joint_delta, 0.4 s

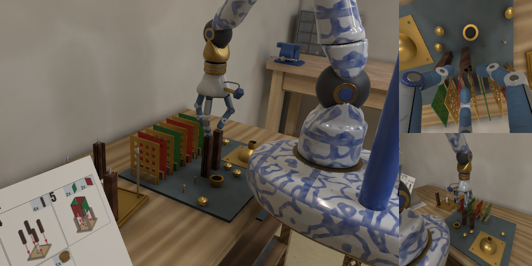R joints -18 13 -21 133 8 35 -53, 383 -5 176, 0 0 -100, 71 71 0, 39, tips 0 -27 146, 24 13 147, -24 14 147. Torso joints 579. Base. Camera -58 820 542, 46 -80 -39, -85 -52 6

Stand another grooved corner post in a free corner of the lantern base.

R505515505503509483493501t500500500i500500500m500500500 B500500500
